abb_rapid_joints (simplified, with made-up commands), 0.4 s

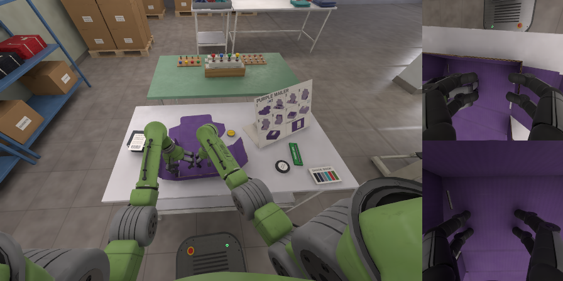R joints -20 -4 64 32 36 -111 -35, 513 -44 17, 1 0 -100, -1 100 0, 77, tips 19 -46 147, 18 47 146, -18 46 146, -18 -46 146. L joints -6 -17 76 43 71 -138 -25, 459 78 91, -14 -28 -95, -5 96 -28, 48, tips 19 32 131, 18 -32 131, -18 -32 130, -18 32 131. Torso joints 708. Base. Head -7 53. Camera 100 -10 767, 60 -7 -80, -12 -99 0
T_ROB_R: MoveAbsJ [-19.5,-3.6,63.5,32.0,36.2,-111.5,-34.8], v10, fine, tool0;
T_ROB_R: g_MoveTo 76.9;
T_ROB_R: Set_thumb [18.5,-46.3,146.7];
T_ROB_R: Set_index [18.4,46.6,146.4];
T_ROB_R: Set_middle [-18.4,45.7,146.4];
T_ROB_R: Set_ring [-18.4,-45.5,146.5];
T_ROB_L: MoveAbsJ [-6.4,-17.2,76.4,43.1,70.6,-137.7,-24.9], v10, fine, tool0;
T_ROB_L: g_MoveTo 47.6;
T_ROB_L: Set_thumb [18.8,31.8,131.1];
T_ROB_L: Set_index [18.4,-31.8,130.8];
T_ROB_L: Set_middle [-18.4,-31.6,130.1];
T_ROB_L: Set_ring [-18.4,31.6,131.1];
Set_torso [707.8];
Set_base [0.0,0.0,0.0];
Set_head [-7.1,53.1];

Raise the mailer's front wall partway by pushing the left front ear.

T_ROB_R: MoveAbsJ [-19.7,-3.0,61.2,31.5,35.1,-109.3,-35.3], v30, fine, tool0;
T_ROB_R: g_MoveTo 87.4;
T_ROB_R: Set_thumb [18.4,-45.8,146.9];
T_ROB_R: Set_index [18.4,56.5,147.4];
T_ROB_R: Set_middle [-18.4,45.3,146.4];
T_ROB_R: Set_ring [-18.4,-41.7,147.8];
T_ROB_L: MoveAbsJ [-5.7,-11.3,71.0,48.9,63.7,-128.9,-33.6], v200, fine, tool0;
T_ROB_L: g_MoveTo 47.8;
T_ROB_L: Set_thumb [18.8,31.6,131.3];
T_ROB_L: Set_index [18.4,-32.1,130.3];
T_ROB_L: Set_middle [-18.4,-31.8,130.2];
T_ROB_L: Set_ring [-18.4,33.6,131.5];
Set_torso [706.5];
Set_base [-0.1,0.1,0.0];
